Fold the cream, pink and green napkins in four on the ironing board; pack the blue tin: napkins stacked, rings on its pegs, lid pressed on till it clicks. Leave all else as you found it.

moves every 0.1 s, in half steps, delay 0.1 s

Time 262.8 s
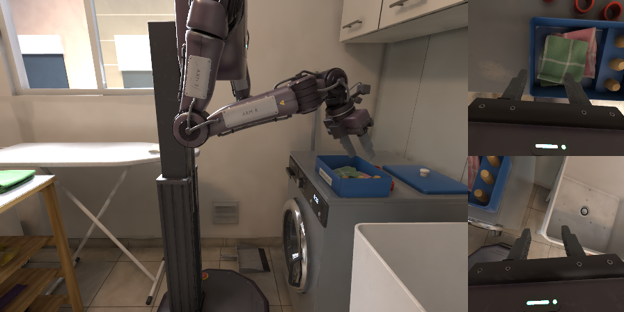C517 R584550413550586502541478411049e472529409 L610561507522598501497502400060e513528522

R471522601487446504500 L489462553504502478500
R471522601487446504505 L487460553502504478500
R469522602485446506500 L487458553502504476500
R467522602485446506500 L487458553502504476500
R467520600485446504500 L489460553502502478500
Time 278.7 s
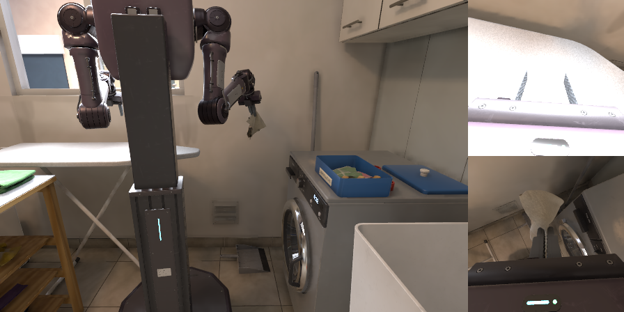C517 R528546575527587541593488465003e482526472 L343545586486585551599507515060e375530477

B507478438
B508476432
B508474428
B508474426
B508474427
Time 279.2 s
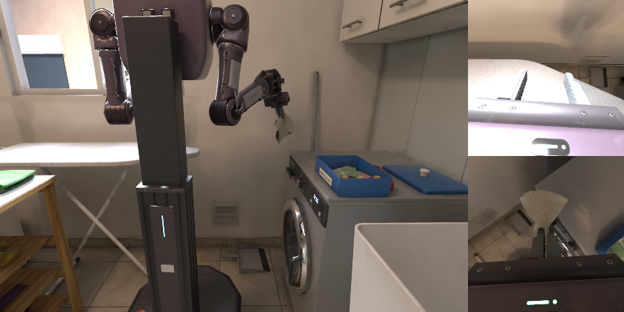C517 R562546554536587534582488444003e493526465 L386544608498585553599508491060e390530495

B508475431
B507477437
B506481446
L496498497500500500500 B505485456
B504489468
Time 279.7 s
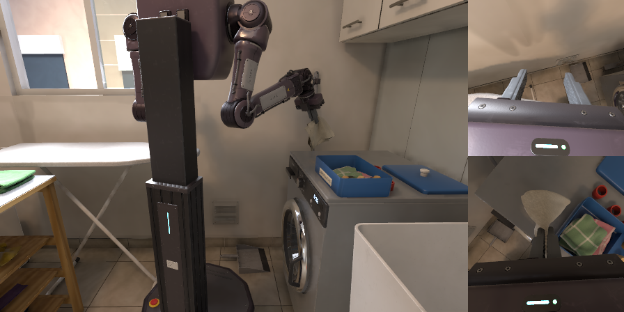C517 R592546524543587524565488425003e502526455 L435544620511585552594508467060e410530509

B502493480
B501498491
B503500491
B508501480
B513500465
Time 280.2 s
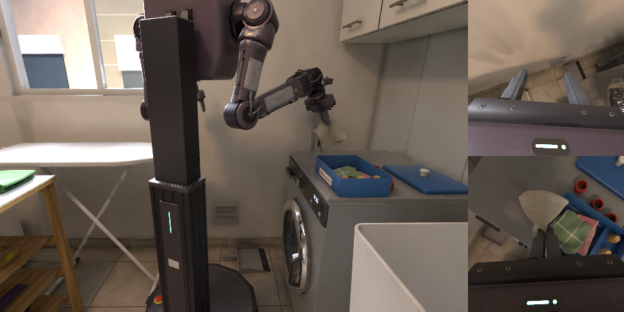C517 R598546513545587521559488420003e504526452 L449544621515585551591508460060e416530513

B518500453
B521500443
B524500435
B526499429
B527499426
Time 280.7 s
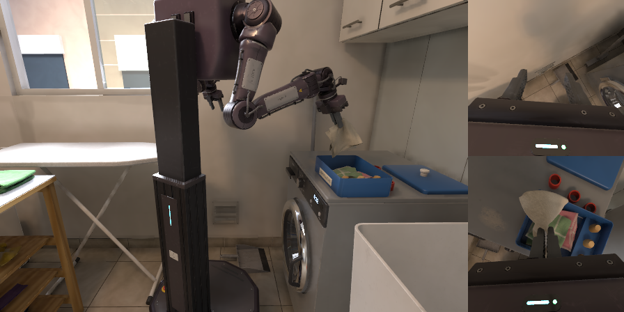C517 R607546496548587512543488411003e503527453 L481544630524585547582508443060e428530530

B527499426
B526500428
B525500433
B522500439
B519499448
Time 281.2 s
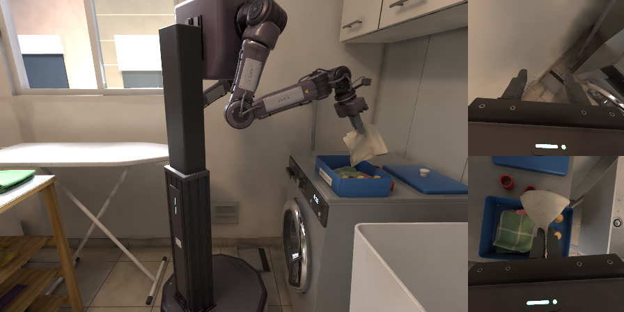C517 R614546468549587498517488402003e502526456 L529544632536585538563508423060e451530549

B514500459
B510500472
B505500485
hold
hold
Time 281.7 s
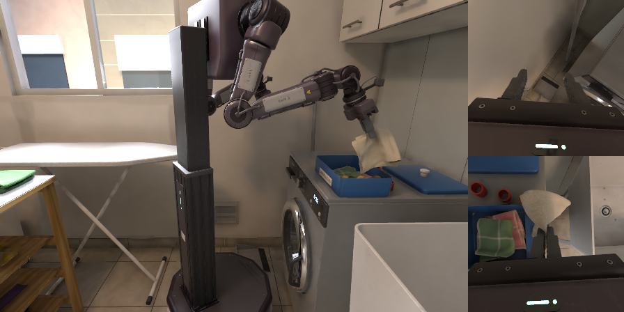C517 R615546453549587492504488401003e501526457 L553544627541585533552508415060e464530556

hold
hold
hold
hold
hold
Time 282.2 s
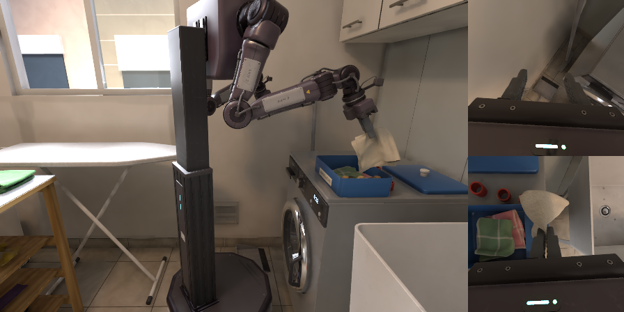C517 R614546453549587491504488401003e502526456 L552544627541585533552508415060e464530556

hold
hold
hold
hold
hold
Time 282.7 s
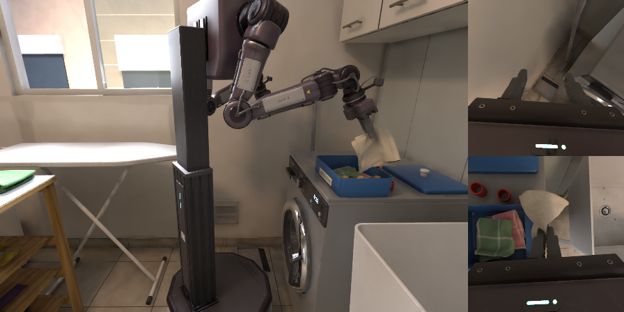C517 R614546453549587491504488401003e502526456 L552544627541585533552508415060e464530556

hold
hold
hold
hold
R498506536508500501500
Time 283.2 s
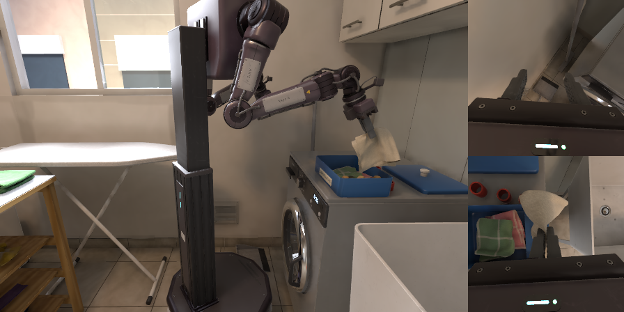C517 R614546453549587491504488401003e502526456 L553544627541585533552508415060e464530556

R498514571516500503500
R499522579518502503500
R499532569515502505500
R498548550508502512500
R498564536503502521500
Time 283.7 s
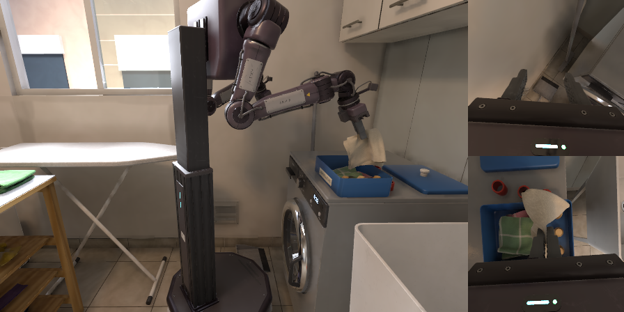C517 R614551469546589501503500400003e503527455 L553544627541585533552508415060e464530556

R499570530492504533500
R499568532482506546500
R499564532477506551500
R498556536478506549500
R497548542487504530500
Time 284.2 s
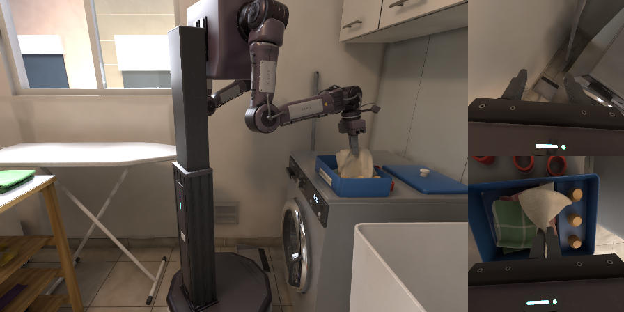C517 R614570478513599489500489401003e524529450 L553544627541585533552508415060e464530556

R497544544
R494542546500500500500
R497540544
R499538540
R500536538 L500500500
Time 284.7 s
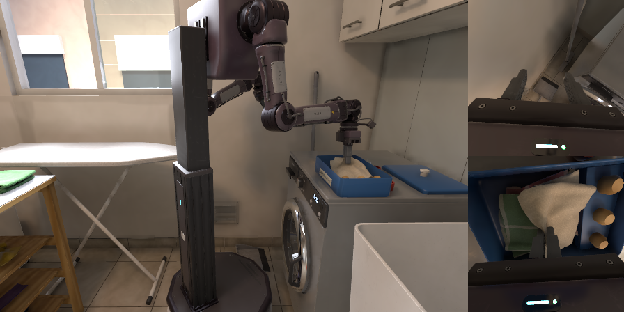C517 R614583490500598482500482402003e535529455 L552544627541585533552508415060e464530556

R500532538
R499528532500500500523
R499512518
R497500506
hold
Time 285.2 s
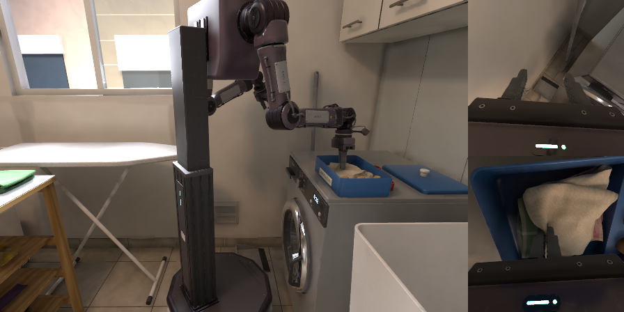C517 R614591499500598482501482402003e539529458 L553544627541585533552508415060e464530556

hold
hold
hold
hold
hold
hold
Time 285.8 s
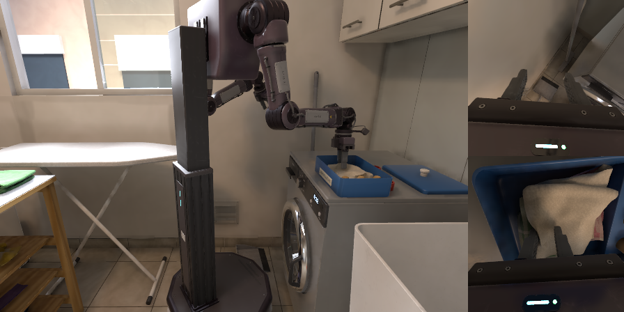C517 R614590499500598482500482402026e539529459 L552544627541585533552508415060e464530556

hold
R496498497
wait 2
R498498498
hold
R498494500
R498472502
R497448504502500500518
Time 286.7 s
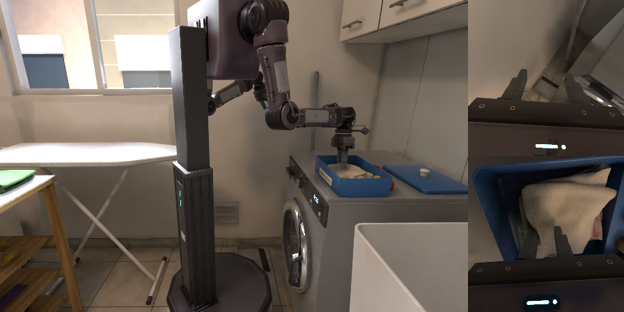C517 R614589499500598482500482402026e539529458 L552544627541585533552508415060e464530556

R498450489512500500500
R499464471520500499534
R496490461522500500500
R496514461520500499500
R498536475
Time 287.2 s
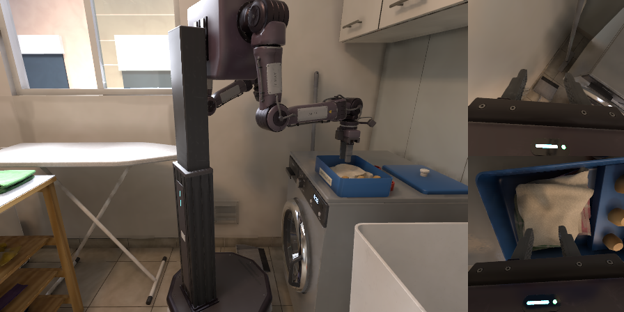C517 R614581493500600497501497400047e531530461 L552544627541585533552508415060e464530556

R499550492
R500558500500500500500
R500548500
R498494500
R498438500
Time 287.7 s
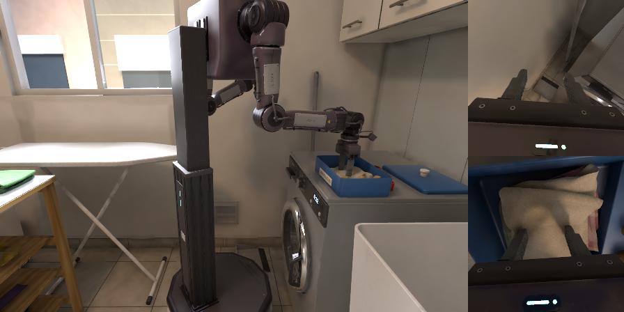C517 R614593491499600500501500400060e528530463 L553544627541585533552508415060e464530556

R496414499
R494414497500500498500
R489426490501500492500
R481442481503500482500
R470456473505498472500
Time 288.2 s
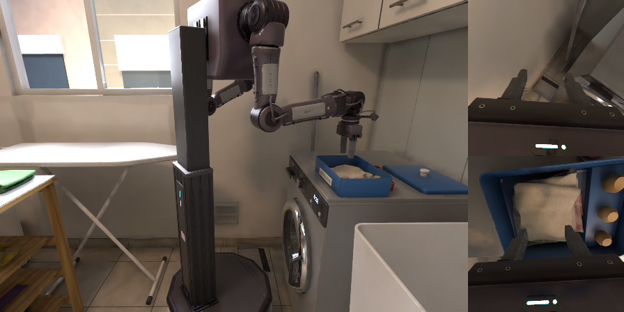C517 R613572490505600501501501400060e526530462 L553544627541585533552508415060e464530556

R465462466508498467500
R462464463508498467500
R465466468505498468500
R479478482503500480500
R495492493501500492500
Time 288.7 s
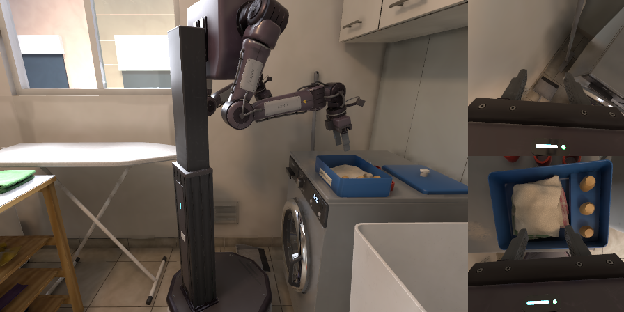C517 R604562481533594507503506400060e501526455 L552544627541585533552508415060e464530556

hold
hold
hold
hold
R494500497
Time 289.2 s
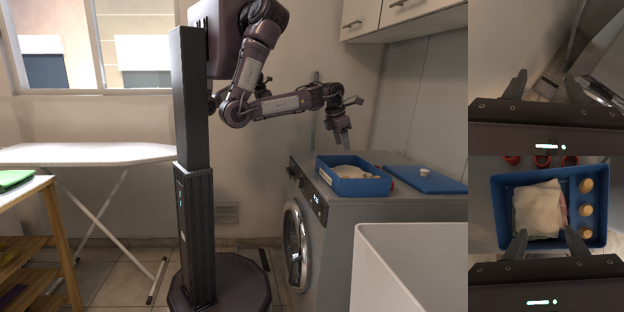C517 R604562481534594507504507400060e499525454 L553544627541585533552508415060e464530556

hold
hold
R498498500
R498498500
hold
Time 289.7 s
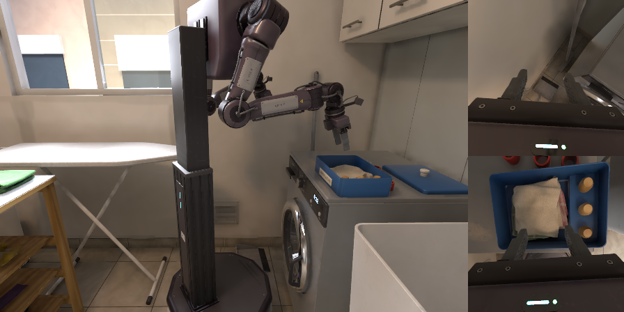C517 R604562481534594507503507400060e498525454 L552544627541585533552508415060e464530556

R520504489
R559514473498502502500
R587522464495502505500
R598524460495502505500
R598522458495502503500
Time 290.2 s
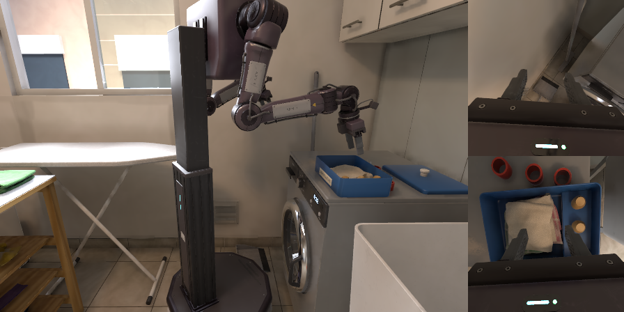C517 R618566476532595505502504400060e509529460 L552544627541585533552508415060e464530556

R594520457496502501500
R583528463495502505500
R565542472496500513500
R550558482497500520500
R534572493497500528500
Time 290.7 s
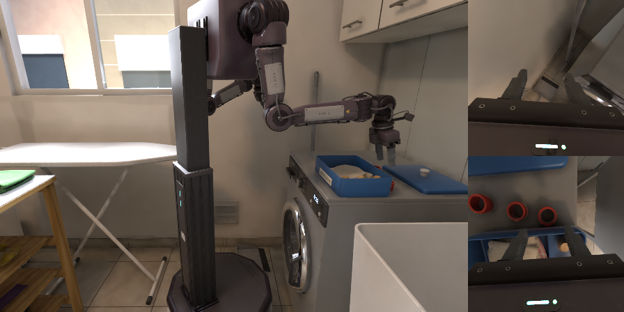C517 R641576467524597501501501400060e535529462 L552544627541585533552508415060e464530556

R516560499498500524500
R504528499
hold
R494496499500500500500
hold
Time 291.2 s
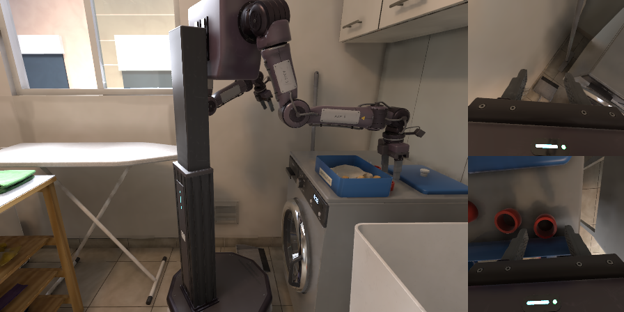C517 R645586466510599500501500400060e548526462 L553544627541585533552508415060e464530556

hold
hold
hold
R500500502
hold
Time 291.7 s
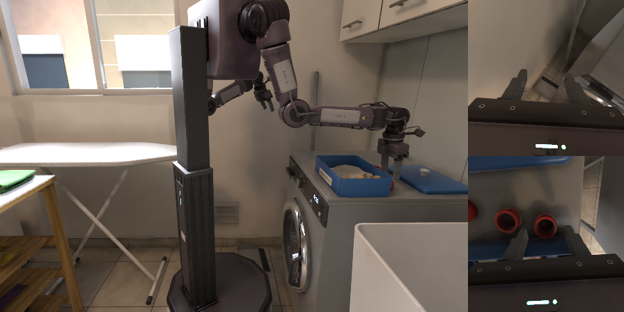C517 R645586466510599500501500400060e549526462 L553544627541585533552508415060e464530556

R500498502
hold
hold
R496518499
R496538499
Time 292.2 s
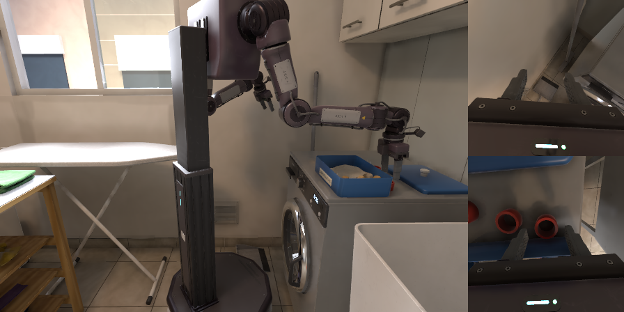C517 R645586467510599500501500400060e549526462 L552544627541585533552508415060e464530556

R496546499
R496542499
R496524501
R498506502
hold
